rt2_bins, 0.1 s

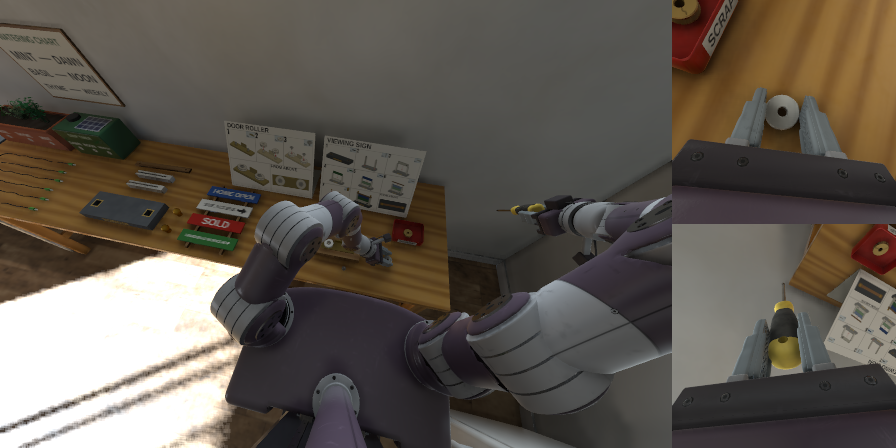R 434 -426 392, 64 -2 -77, -42 83 -36, 31. L 397 -124 22, 12 -69 -71, -98 -17 0, 38. Base. Camera 9 12 879, 51 11 -86, 20 -98 0

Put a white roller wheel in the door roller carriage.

0 128 128 128 128 128 128 197 128 128 128 128 128 128 161 128 128 128
